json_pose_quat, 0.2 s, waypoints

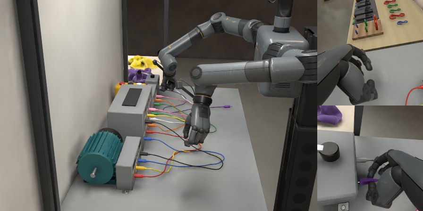R 566 -407 36, 37 1 -93, -48 -85 -20, 0, tips 14 36 107, 25 57 108, 6 46 63, -14 43 56. L 410 470 203, 37 -5 -93, 29 -94 17, 10, tips 17 -28 108, 26 -65 109, 6 -44 75, -13 -41 67. Base. Camera 388 1640 847, 9 -91 -40, -99 -11 1
{"right": {"position": [0.566, -0.407, 0.036], "rotation": [0.057, -0.945, 0.267, -0.179], "gripper": 0.000, "thumb": [0.014, 0.036, 0.107], "index": [0.025, 0.057, 0.108], "middle": [0.006, 0.046, 0.063], "ring": [-0.014, 0.043, 0.056]}, "left": {"position": [0.410, 0.470, 0.203], "rotation": [0.058, 0.969, 0.162, 0.179], "gripper": 0.010, "thumb": [0.017, -0.028, 0.108], "index": [0.026, -0.065, 0.109], "middle": [0.006, -0.044, 0.075], "ring": [-0.013, -0.041, 0.067]}, "base": [0.000, 0.000, 0.000]}

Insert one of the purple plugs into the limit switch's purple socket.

{"right": {"position": [0.569, -0.406, 0.035], "rotation": [0.054, -0.940, 0.283, -0.180], "thumb": [0.018, 0.047, 0.102], "index": [0.024, 0.046, 0.102], "middle": [0.006, 0.045, 0.062], "ring": [-0.014, 0.043, 0.055]}, "left": {"position": [0.410, 0.470, 0.202], "thumb": [0.017, -0.027, 0.108], "index": [0.025, -0.065, 0.109], "middle": [0.006, -0.043, 0.075]}}
